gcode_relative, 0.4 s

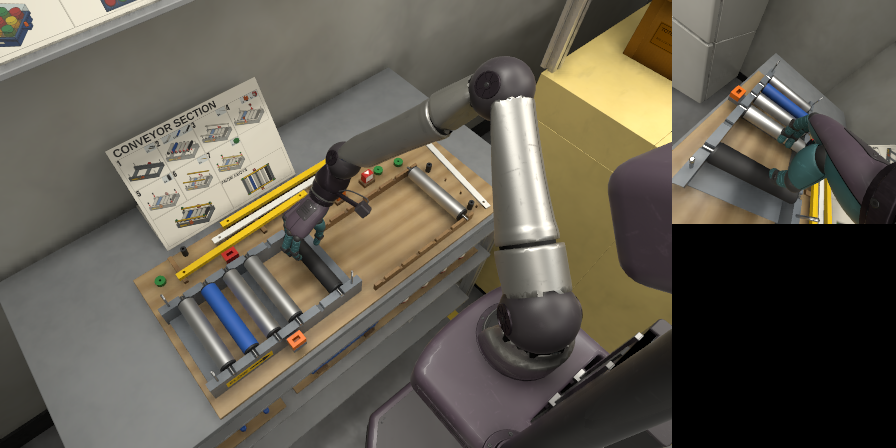R 518 123 159, 0 3 -100, 1 100 3, 41, tips 15 19 125, 24 75 126, 7 75 126, -10 40 66, -21 39 60. Base. Camera 8 420 1130, 44 -33 -83, -61 -79 -1

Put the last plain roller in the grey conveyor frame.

G91 G1 X-2.8 Y-96.0 Z-11.7 A-1.2 B0.2 C0.3 S40.8
